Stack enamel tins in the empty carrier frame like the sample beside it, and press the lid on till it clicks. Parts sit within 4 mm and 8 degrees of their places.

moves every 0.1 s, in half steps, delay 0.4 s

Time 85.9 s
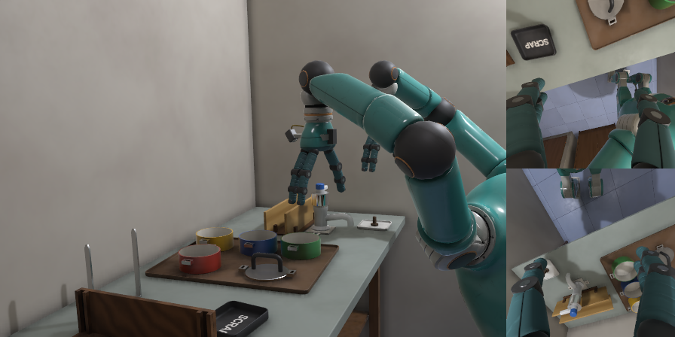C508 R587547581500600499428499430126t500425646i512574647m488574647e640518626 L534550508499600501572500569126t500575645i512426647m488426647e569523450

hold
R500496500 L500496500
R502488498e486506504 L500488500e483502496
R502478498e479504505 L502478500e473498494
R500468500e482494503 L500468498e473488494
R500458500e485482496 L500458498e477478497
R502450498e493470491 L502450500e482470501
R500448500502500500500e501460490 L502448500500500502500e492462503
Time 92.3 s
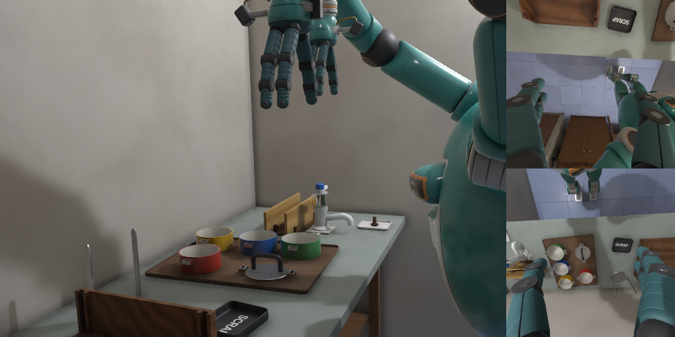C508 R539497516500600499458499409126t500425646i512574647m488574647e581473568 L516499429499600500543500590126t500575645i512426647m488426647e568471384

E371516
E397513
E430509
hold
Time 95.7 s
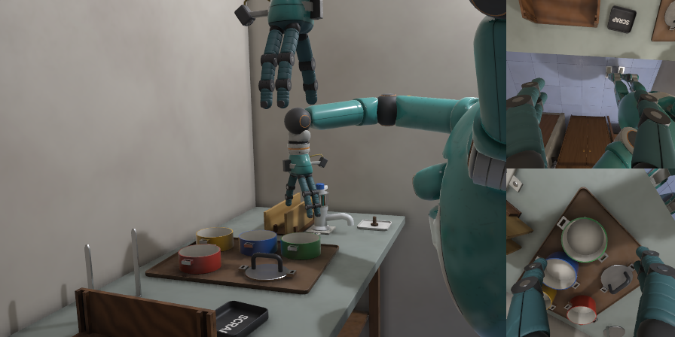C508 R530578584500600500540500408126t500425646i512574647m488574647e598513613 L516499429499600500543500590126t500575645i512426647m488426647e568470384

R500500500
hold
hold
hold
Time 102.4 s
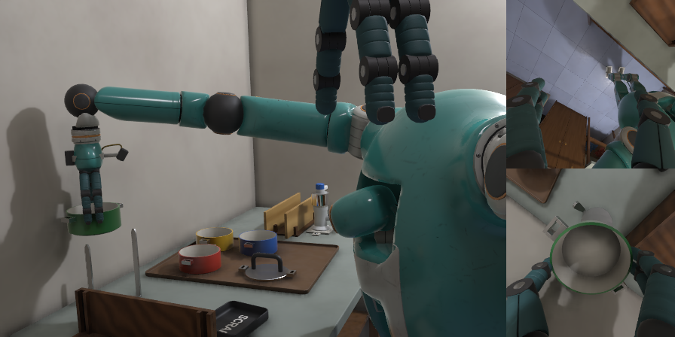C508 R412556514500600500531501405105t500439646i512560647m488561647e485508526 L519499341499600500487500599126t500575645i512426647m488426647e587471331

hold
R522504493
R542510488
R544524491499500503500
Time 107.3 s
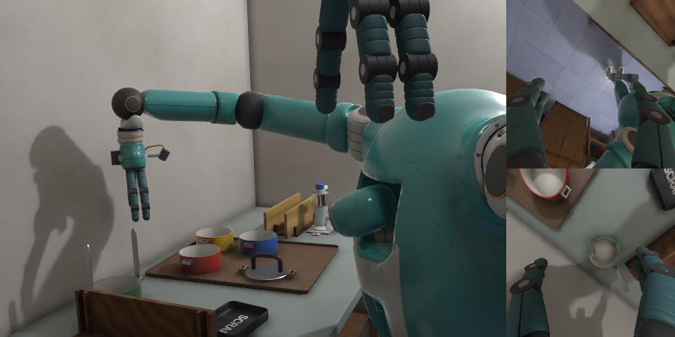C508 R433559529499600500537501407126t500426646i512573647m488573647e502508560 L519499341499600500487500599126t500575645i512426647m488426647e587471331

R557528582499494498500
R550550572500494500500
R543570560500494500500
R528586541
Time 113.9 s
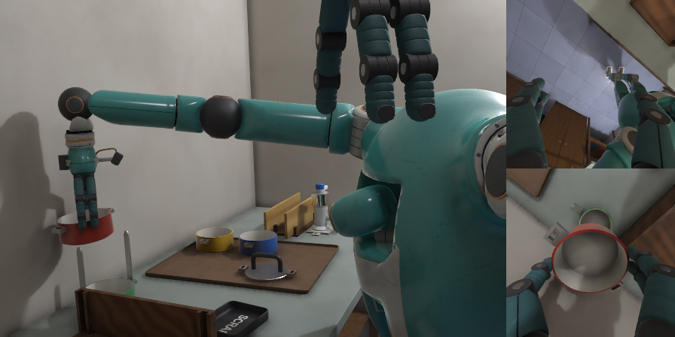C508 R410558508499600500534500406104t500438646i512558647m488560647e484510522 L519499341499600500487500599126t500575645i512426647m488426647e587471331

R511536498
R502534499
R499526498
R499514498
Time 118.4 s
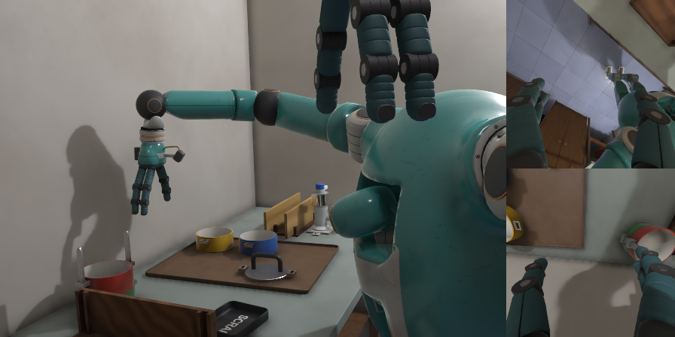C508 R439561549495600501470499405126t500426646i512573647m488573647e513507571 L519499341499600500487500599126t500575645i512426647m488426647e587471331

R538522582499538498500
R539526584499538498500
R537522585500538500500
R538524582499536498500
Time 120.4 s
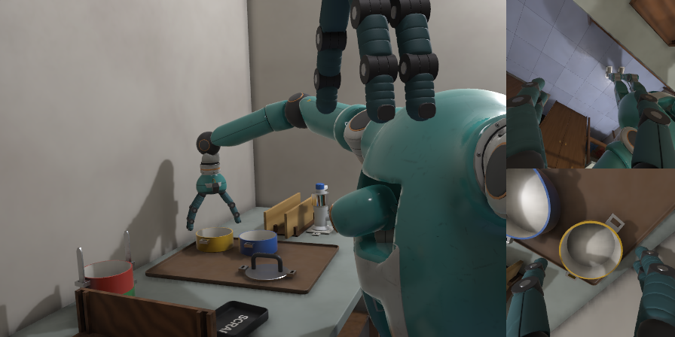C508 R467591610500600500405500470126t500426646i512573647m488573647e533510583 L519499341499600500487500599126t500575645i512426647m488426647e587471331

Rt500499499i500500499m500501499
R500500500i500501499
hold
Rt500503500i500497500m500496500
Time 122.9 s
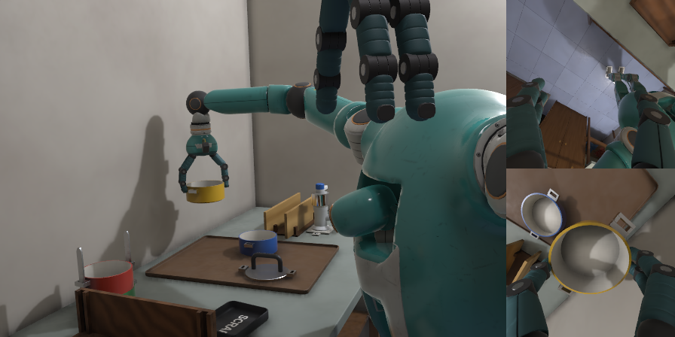C508 R461560601500600500405500470105t500437646i512559647m488559647e534503582 L519499341499600500487500599126t500575645i512426647m488426647e587470331

R449500409498504501500
R449500409500504500500
R449498409500504500500e444500460
R448498410
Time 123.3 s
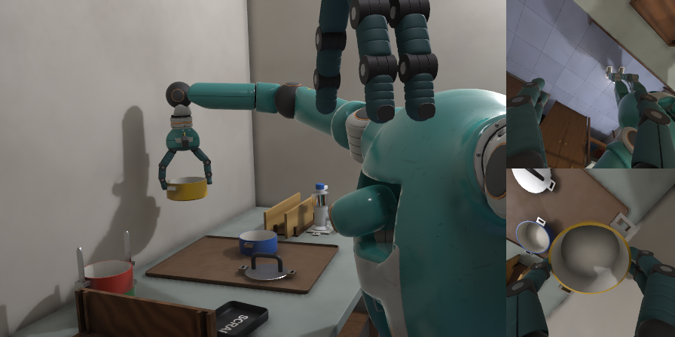C508 R451555582500600501404500473105t500437646i512559647m488559647e525503578 L519499341499600500487500599126t500575645i512426647m488426647e587470331

R449498409498504501500
R449498409
R451500411500504500500
R449500409500504500500
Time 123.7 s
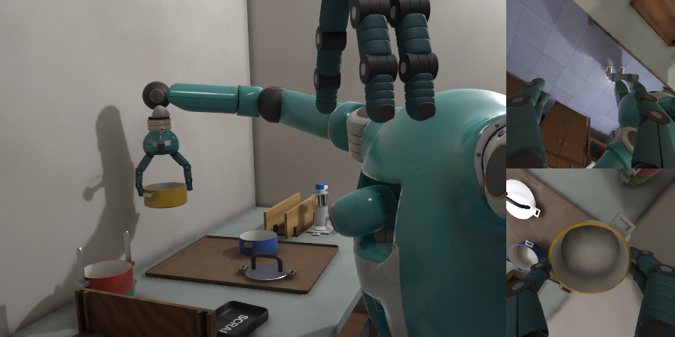C508 R440555562500600500403500476105t500437646i512559647m488559647e513505570 L519499341499600500487500599126t500575645i512426647m488426647e587471331

R449498409501504502500
R449498409501504502500
R451500411
R453500414500504500500
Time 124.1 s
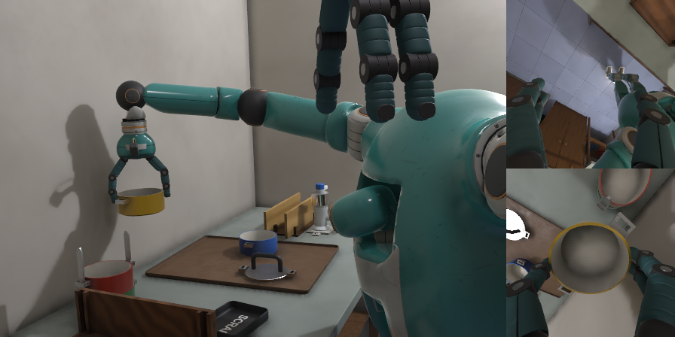C508 R429555542501600499402500479105t500437646i512559647m488559647e501506558 L519499341499600500487500599126t500575645i512426647m488426647e587471331

R461500430
R471500450
R486500474
R496500493
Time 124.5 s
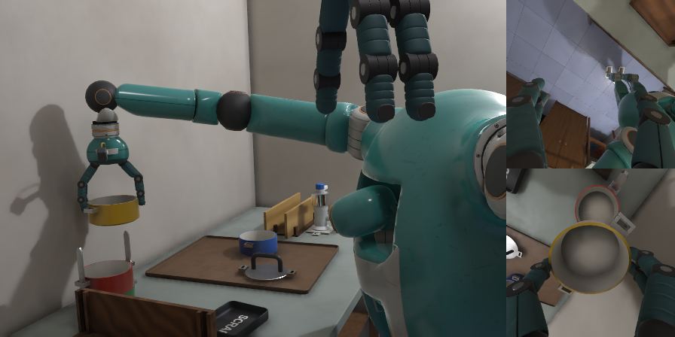C508 R418555522500600500402500481105t500437646i512559647m488559647e489507540 L519499341499600500487500599126t500575645i512426647m488426647e587471331

Rt500519502i500488501
hold
R503500498
R518504487503500501500e510494541
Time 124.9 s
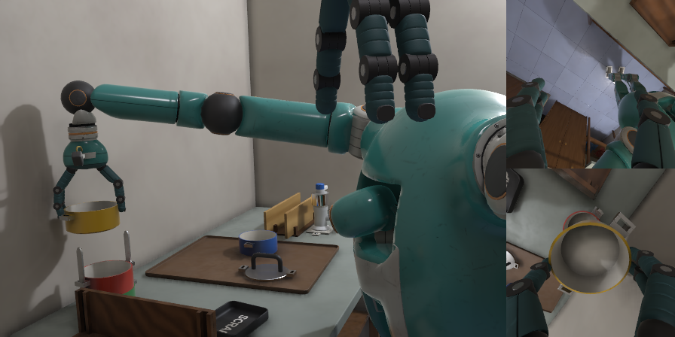C508 R411555510501600500401501483105t500437646i512559647m488559647e484508522 L519499341499600500487500599126t500575645i512426647m488426647e587471331

R533512477504500502500e515494561
R533532481503500501500
R521546489
R508556495
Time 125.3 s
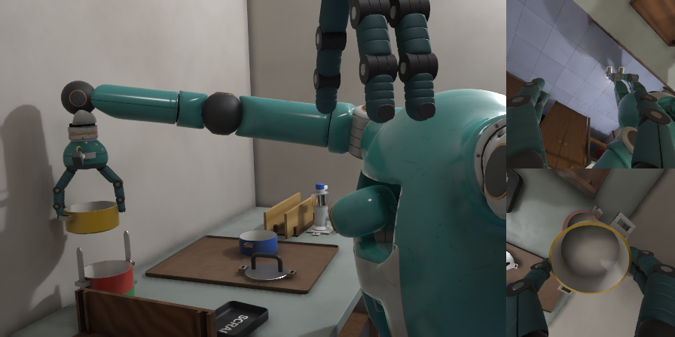C508 R411555510500600500402500483105t500437646i512559647m488559647e484508523 L519499341499600500487500599126t500575645i512426647m488426647e587471331

R501548497
R500536500
R500526500
R500514500
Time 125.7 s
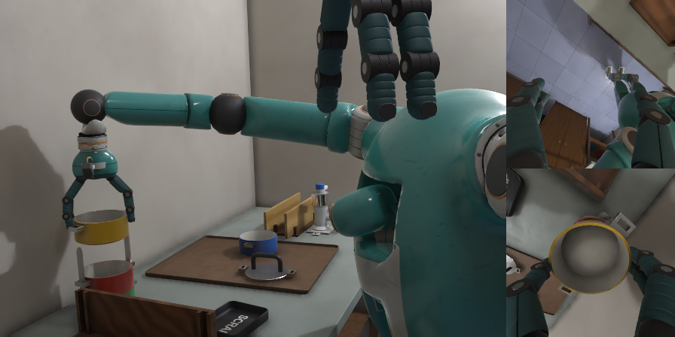C508 R418561507500600502401500483105t500437646i512559647m488559647e487509533 L519499341499600500487500599126t500575645i512426647m488426647e587471331

hold
hold
hold
R500518500
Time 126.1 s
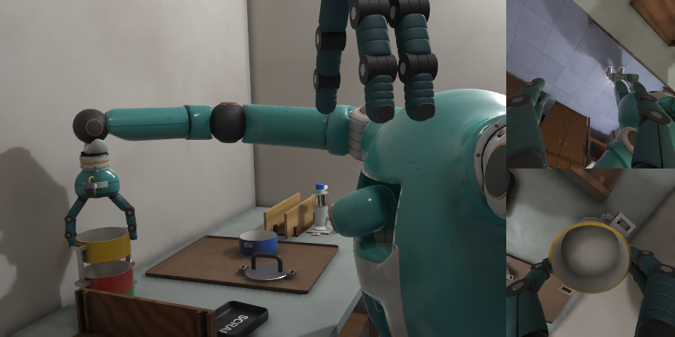C508 R418570506500600502401500483105t500437646i512559647m488559647e486514535 L519499341499600500487500599126t500575645i512426647m488426647e587471331

R500536500
R500538500
R500526500t500514502i500491501m500489501
R500512500t500505501i500497501m500496501
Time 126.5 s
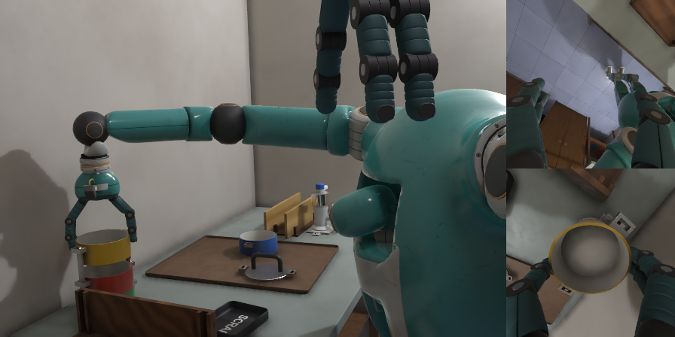C508 R418571506500600502401500483105t500437646i512559647m488559647e486514535 L519499341499600500487500599126t500575645i512426647m488426647e587471331

Rt500499500i500501500m500501500
Rt500498500i500502500m500502500
Rt500497500i500503500m500503500
Rt500496500i500504500m500504500
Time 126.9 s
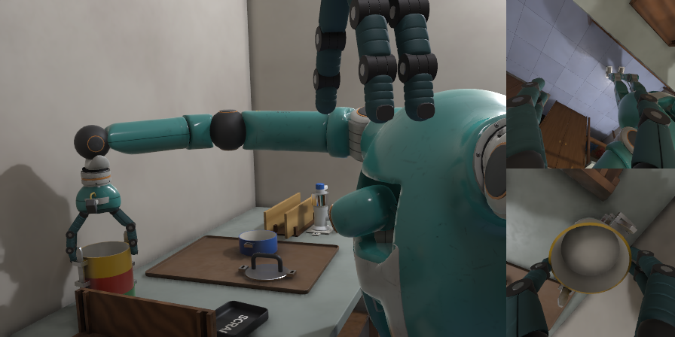C508 R418578506500600502401500483105t500437646i512560647m488559647e486518535 L519499341499600500487500599126t500575645i512426647m488426647e587471331

Rt500492500i500510500m500511500
Rt500493500i500509500
hold
hold
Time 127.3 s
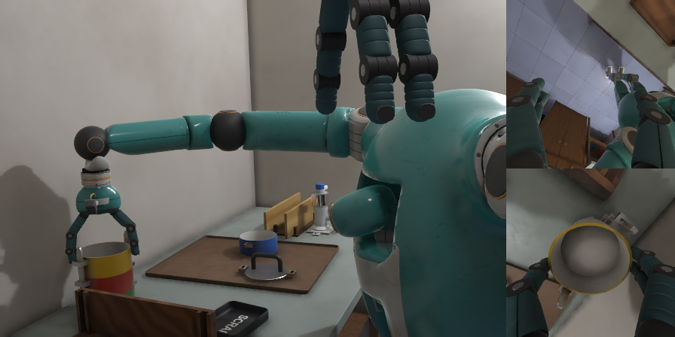C508 R417578506500600502401500483112t500434646i512563647m488563647e486518535 L519499341499600500487500599126t500575645i512426647m488426647e587471331

R500472500t500512500i500491500m500491500
R500442500i500488500m500488500
R503416501t500511499i500489499m500489499e503454498
R512408504500496500500t500507499i500490499m500489499e508448505
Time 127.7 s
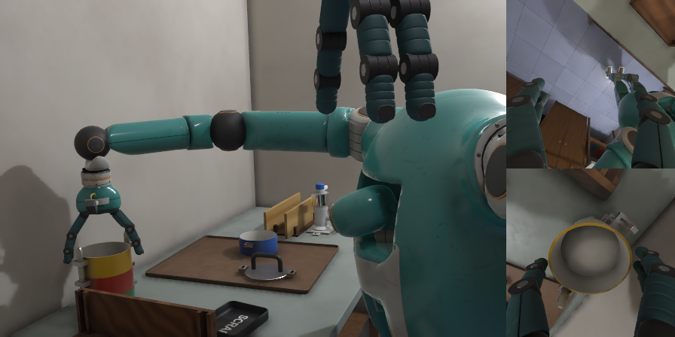C508 R418578506500600502401500483126t500426646i512573647m488573647e486518535 L519499341499600500487500599126t500575645i512426647m488426647e587471331

R534416516500488500500t500506500i500489500m500488500
R559438529500480500500t500505500i500488500m500487500
R578476541501474497500t500505500i500488500m500487500
R588506546499470498500t500507500i500488500m500488500
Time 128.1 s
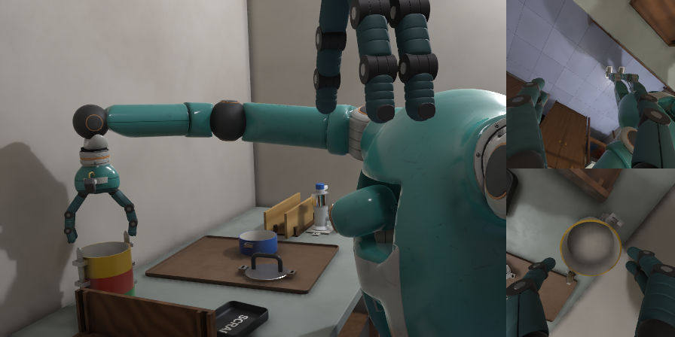C508 R419562507500600502402500482101t500440645i512558647m488558646e487509535 L519499341499600500487500599126t500575645i512426647m488426647e587471331

R593526545499470498500t500508500i500488500m500488500
R592530544499470498500t500509500i500488500m500488500e570496584
R589530543499470498500t500509500i500488500m500488500
R590530545499470498500t500509500i500488500m500488500
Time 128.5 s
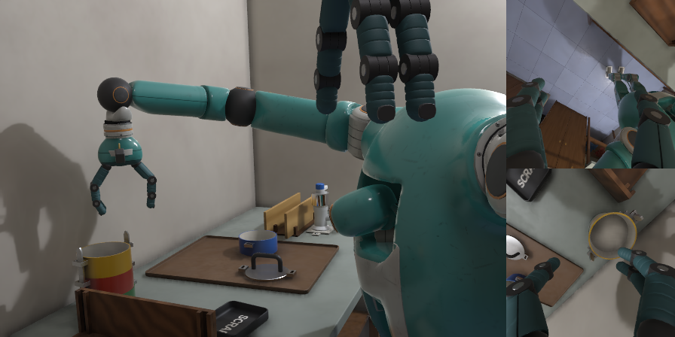C508 R432554513499600502406500467082t500446646i512546647m488545646e494505548 L519499341499600500487500599126t500575645i512426647m488426647e587470331

R590530545499470498500t500510500i500489500m500490500
R592532544498468497500t500512500i500495500m500495500
R592530544498468497500t500512500i500496500m500497500
R590530545501470497500t500512500
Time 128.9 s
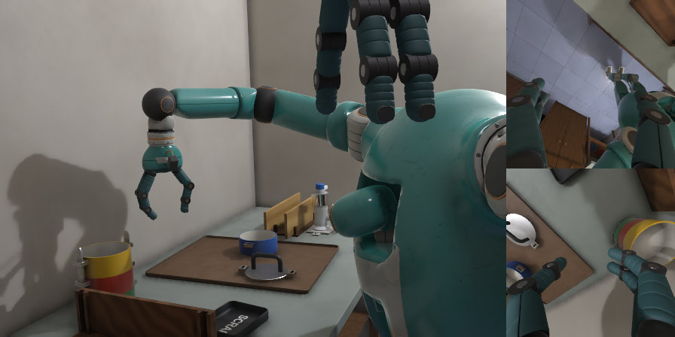C508 R452561523498600502416500446057t500457646i512531647m488530646e509505567 L519499341499600500487500599126t500575645i512426647m488426647e587471331

R588530546501470497500t500503499i500495499m500496499
R590530545499470498500t500503500i500499500m500499500
R589534543499470498500t500505499i500497500m500498500
R586542543499472498500t500511497i500494498m500494498
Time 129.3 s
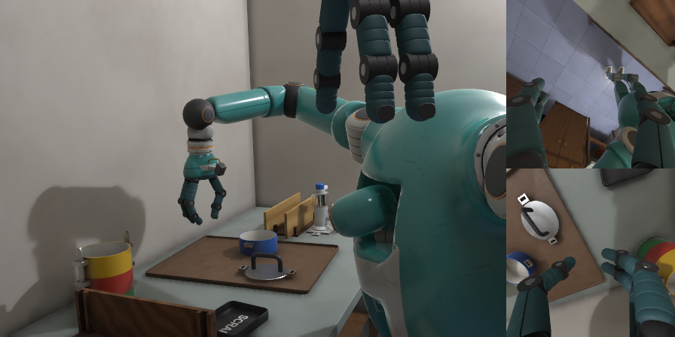C508 R472567533499600501431500428036t500470646i512523647m488523646e528503579 L519499341499600500487500599126t500575645i512426647m488426647e587471331

R577556539499474498500t500502500i500499500m500499500
R563566531499478498500t500498501i500503501m500503501e548490501
R542564521500486500500
R518552510500494500500
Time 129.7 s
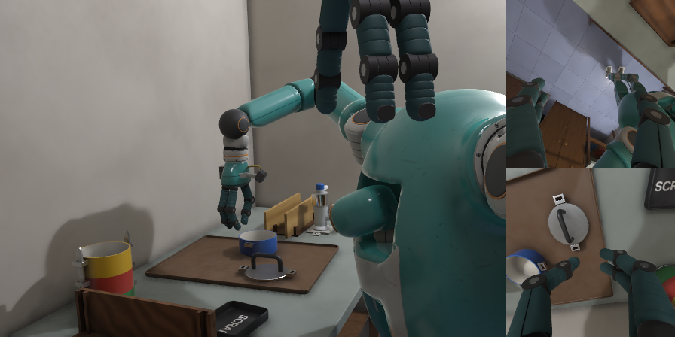C508 R491575543499600501449500414027t500477645i512520646m488521646e548497584 L519499341499600500487500599126t500575645i512426647m488426647e587471331

R505530504m500501500
R501510502i500501500
hold
hold
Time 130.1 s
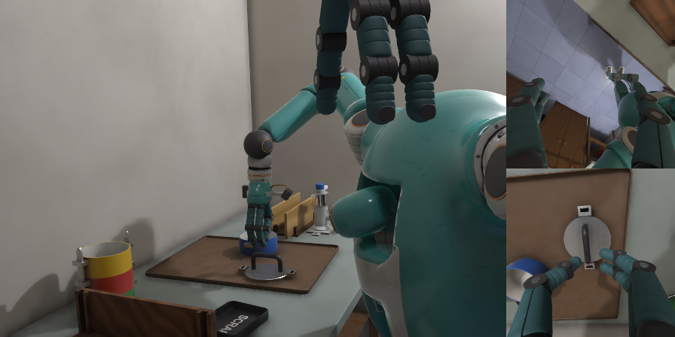C508 R503588549499600500462500408027t500477645i512521647m488522647e559494585 L519499341499600500487500599126t500575645i512426647m488426647e587471331

R506512501500498500500
R511524502i500499500
R509534504t500504499i500496499m500497499
R503540501t500501500i500498500m500498500
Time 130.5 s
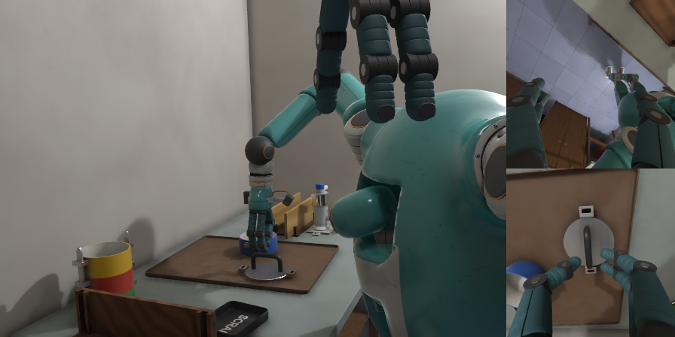C508 R504591549500600500462500408028t500477645i512522647m488522647e558495585 L519499341499600500487500599126t500575645i512426647m488426647e587471331

R500538500t500504499i500496499m500497499
R500532500t500499500i500501500m500500501
R500520500i500501500
Rt500499501
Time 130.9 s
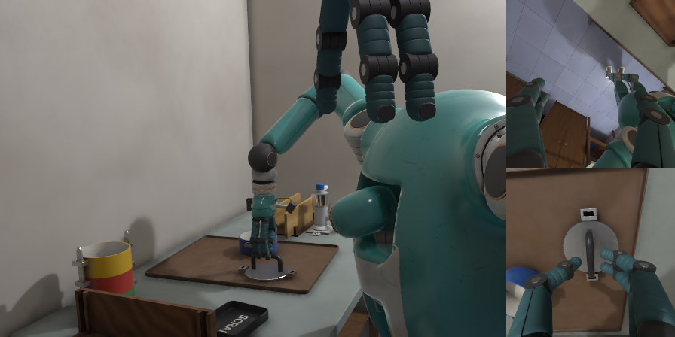C508 R505596550500600500462500407025t500479645i512520647m488521646e556495585 L519499341499600500487500599126t500575645i512426647m488426647e587471331

hold
hold
Rt500504500i500496500m500495500
R498502501t500505500m500494500
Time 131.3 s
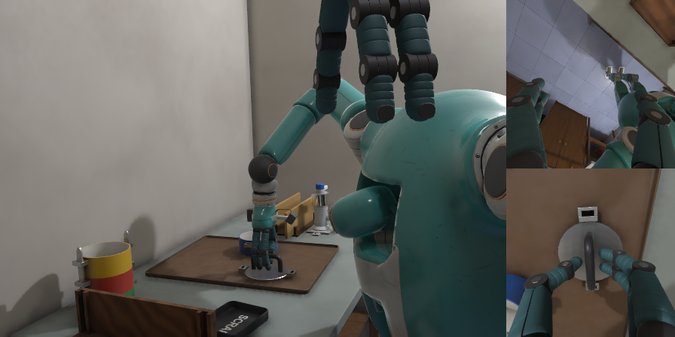C508 R505602549500600500462500407025t500479645i512520646m488521647e552498585 L519499341499600500487500599126t500575645i512426647m488426647e587471331

Rt500505500i500495500m500494500
R501502502t500505500i500495500m500494499
Rt500505500i500495500m500494499
Rt500505500i500495500m500494500
Rt500505500i500495500m500495500
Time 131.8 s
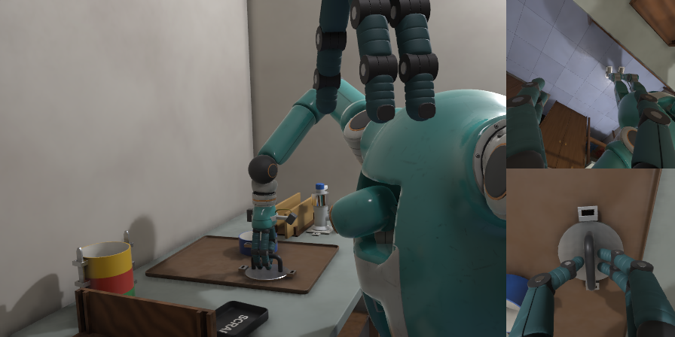C508 R505602550500600500462500407017t500482646i512517646m488516647e552498585 L519499341499600500487500599126t500575645i512426647m488426647e587471331

Rt500505500i500495500m500495500
R500496500t500505500i500495500m500495500
R499474498t500504500i500495500
R499446498t500503499i500498499m500498499
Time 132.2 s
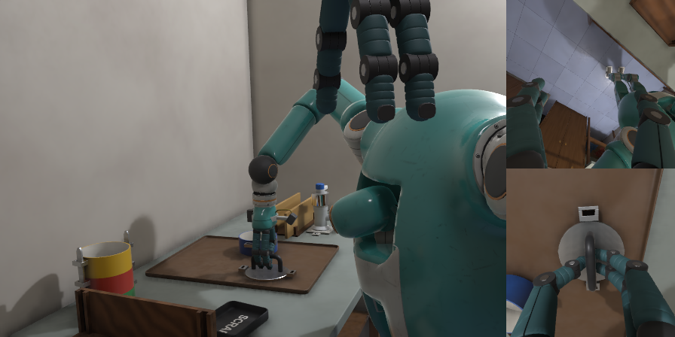C508 R505602550500600500462500407005t500488646i512512647m488510647e552498585 L519499341499600500487500599126t500575645i512426647m488426647e587471331

R499418498t500507496i500495497m500494497
R500400500t500513493i500491495m500490495
R495392496499498498500t500515492i500489495m500488494
R487394491499494498500t500513493m500489495e529496498
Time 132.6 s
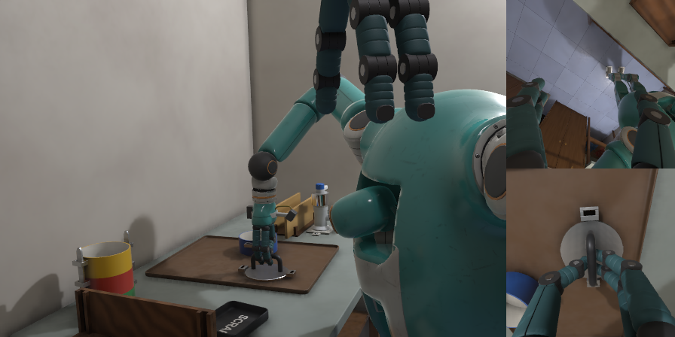C508 R505597550500600500462500407000t500493646i512506647m488505647e556496585 L519499341499600500487500599126t500575645i512426647m488426647e587471331

R472402485500488500500
R456410478500480500500
R439432467501472497500
R427452459501466497500
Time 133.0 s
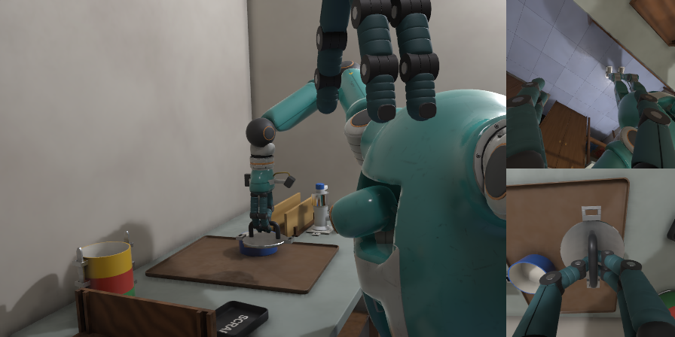C508 R504574549500600500464500407000t500497644i512504645m488503645e565491584 L519499341499600500487500599126t500575645i512426647m488426647e587471331

R421474458500464500500
R421488458500464500500
R421496458500464500500
R421500458500464500500
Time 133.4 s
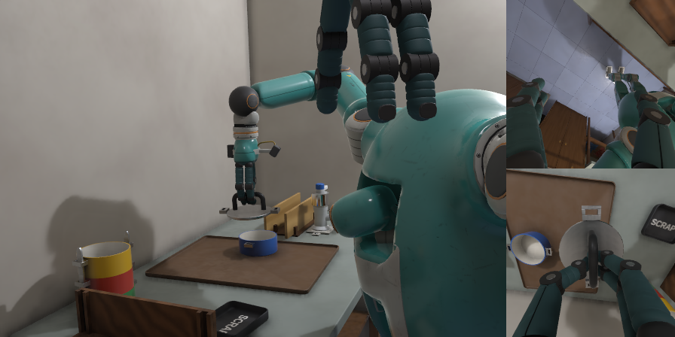C508 R494559543501600500480501402000t500497644i512503645m488503645e558493584 L519499341499600500487500599126t500575645i512426647m488426647e587471331

R421500458500464500500e413520467
R421500458501464502500e419514461
R421500458499464503500
R424502458500464500500
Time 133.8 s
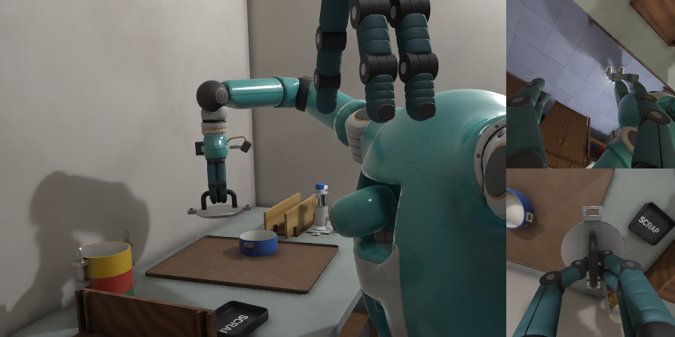C508 R477557534501600500508500400000t500497644i512503645m488503645e536499582 L519499341499600500487500599126t500575645i512426647m488426647e587471331

R421498458500464500500
R423498457500464500500
R421498458499462503500
R421500458501462502500
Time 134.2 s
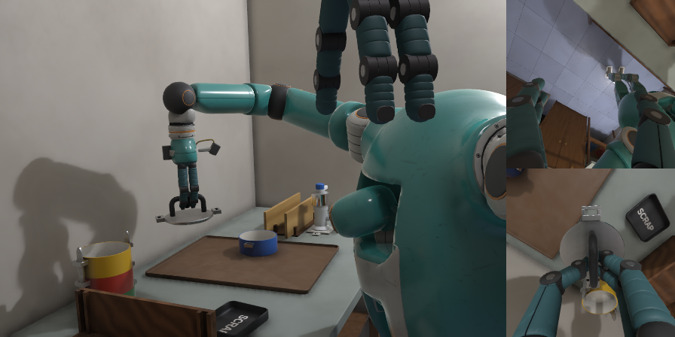C508 R459557525501600500535500406000t500497644i512503645m488503645e518504574 L519499341499600500487500599126t500575645i512426647m488426647e587471331

R421500458500464500500
R423500457500464500500
R424500458501464502500
R425500460499464503500e457496409
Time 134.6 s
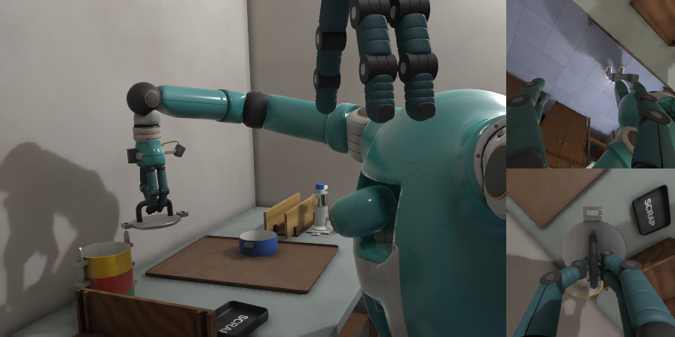C508 R442557515501600500560500420000t500497644i512503645m488503645e503508561 L519499341499600500487500599126t500575645i512426647m488426647e587471331

R439502467499472503500
R455502477501480502500
R476502489500488500500
hold
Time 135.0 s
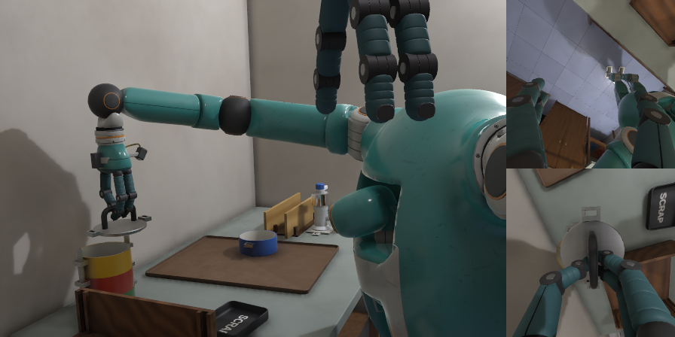C508 R425557506501600500579499439000t500497644i512503645m488503645e490510543 L519499341499600500487500599126t500575645i512426647m488426647e587471331

hold
R501500502
R500502504
R501504521
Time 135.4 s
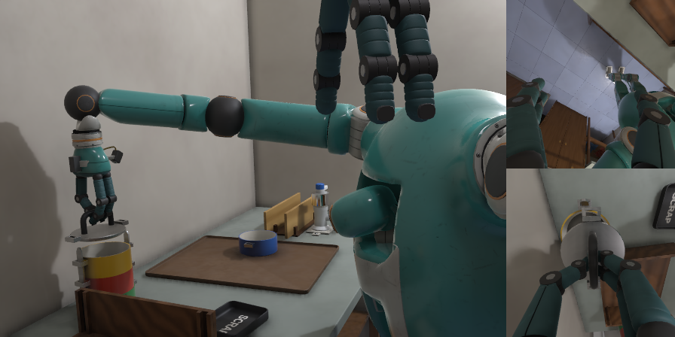C508 R417557501501600500587499450000t500497644i512503645m488503645e485510528 L519499341499600500487500599126t500575645i512426647m488426647e587471331

R502510537498498501500
R502522529
R501532513
R500530500
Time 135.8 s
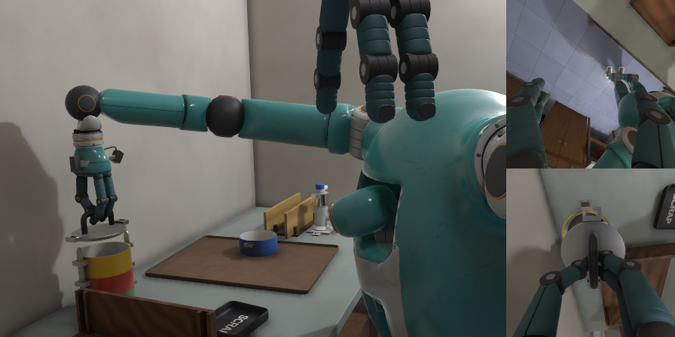C508 R417558502501600500587499450000t500497644i512503645m488503645e485510529 L519499341499600500487500599126t500575645i512426647m488426647e587471331

R499524498
R500512500
hold
hold
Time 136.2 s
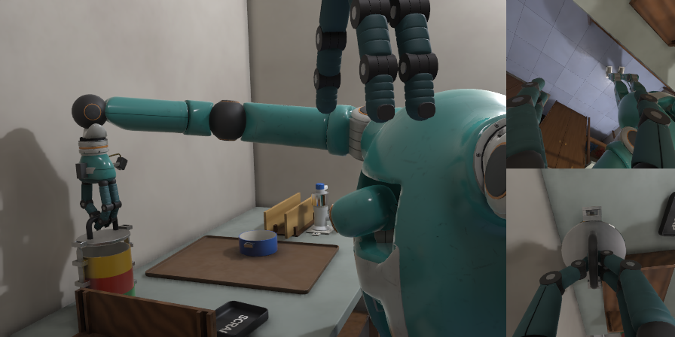C508 R417563507500600499587499451000t500497644i512503645m488503645e486512534 L519499341499600500487500599126t500575645i512426647m488426647e587471331

hold
R500514500
R500526500
R500530500
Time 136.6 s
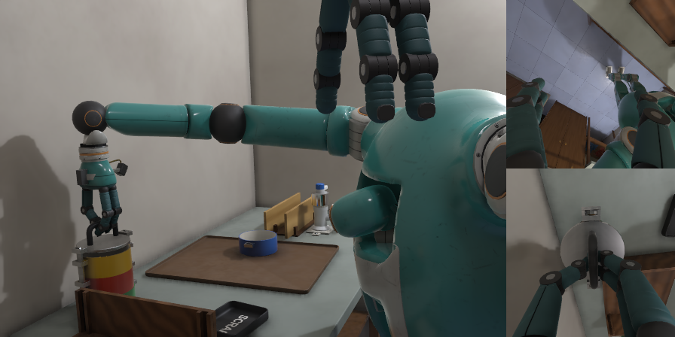C508 R417565507500600499587500451000t500497644i512503645m488503645e486514534 L519499341499600500487500599126t500575645i512426647m488426647e587471331

R500526500
R502524499
R500518500
R500522500502500499500
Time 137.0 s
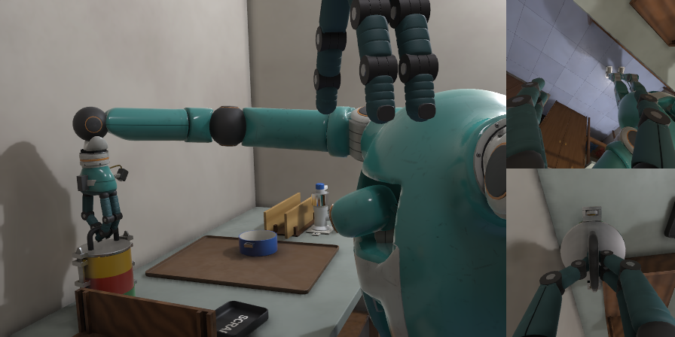C508 R417569507500600499587499451000t500497644i512503645m488503645e486516535 L519499341499600500487500599126t500575645i512426647m488426647e587471331

R500528500
R500528500
R498526501
R498512501
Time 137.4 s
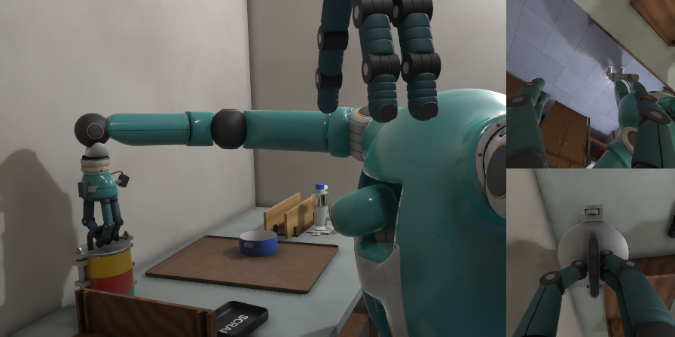C508 R417572507499600499587500451000t500497643i512503645m488502645e486517535 L519499341499600500487500599126t500575645i512426647m488426647e587470331

R498498501
R498484501
R500474500
R502472499
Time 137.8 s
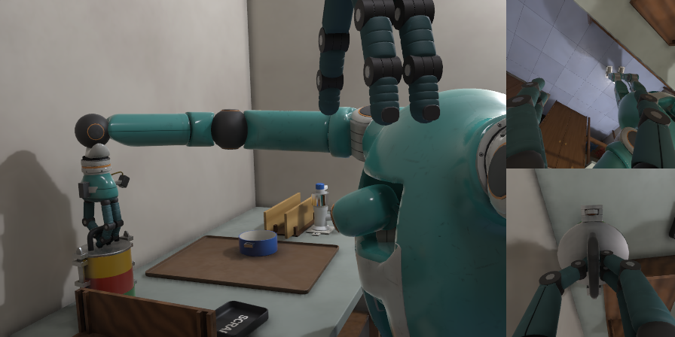C508 R417572507499600499587500451000t500497643i512503645m488502645e486518535 L519500341499600500487500599126t500575645i512426647m488426647e587470331

R502482499
R500488500
hold
hold
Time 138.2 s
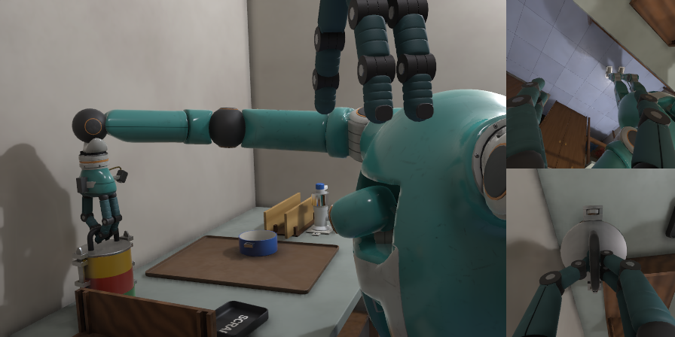C508 R417568507500600500587500451000t500497643i512503645m488502645e486516535 L519499341499600500487500599126t500575645i512426647m488426647e587471331

hold
hold
hold
R500498500
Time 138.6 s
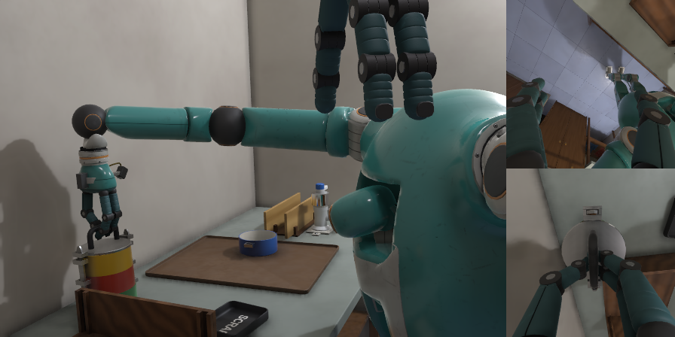C508 R417567507500600500587500451000t500497643i512503645m488503645e486515535 L519499341499600500487500599126t500575645i512426647m488426647e587471331

hold
hold
R502506499e501496502
R502514499498500501500t500508496i500494497m500494497
